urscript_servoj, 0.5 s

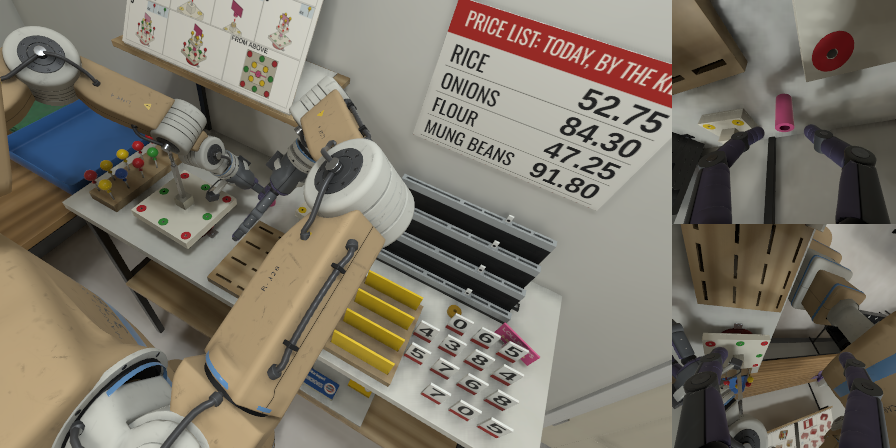R joints 119 9 -124 69 -50 70 -27, 392 -72 1062, -43 42 -80, -90 -31 31, 126, tips 0 -74 146, 0 74 147. L joints 105 -3 -124 78 -45 -13 68, 558 34 928, 56 -15 -81, 26 96 0, 46, tips 0 32 146, 0 -31 147. Torso joints 505. Base. Camera 36 -380 1617, 59 23 -77, 48 -87 12
servoj([2.0705, 0.1506, -2.1674, 1.2074, -0.8647, 1.2249, -0.4740]) # right
rq_move(0) # right
set_thumb([0.000, -0.074, 0.146]) # right
set_index([0.000, 0.074, 0.147]) # right
servoj([1.8345, -0.0507, -2.1680, 1.3597, -0.7818, -0.2236, 1.1865]) # left
rq_move(162) # left
set_thumb([0.000, 0.032, 0.146]) # left
set_index([0.000, -0.031, 0.147]) # left
set_torso([0.505])
set_base([0.000, 0.000, 0.0000])

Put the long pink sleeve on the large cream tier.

servoj([2.0685, 0.1498, -2.1685, 1.2059, -0.8638, 1.2250, -0.4747]) # right
servoj([1.8021, -0.0504, -2.1603, 1.3189, -0.7707, -0.2292, 1.1468]) # left
rq_move(167) # left
set_thumb([0.000, 0.029, 0.146]) # left
set_index([0.000, -0.028, 0.147]) # left
set_torso([0.506])
set_base([0.000, 0.000, 0.0002])
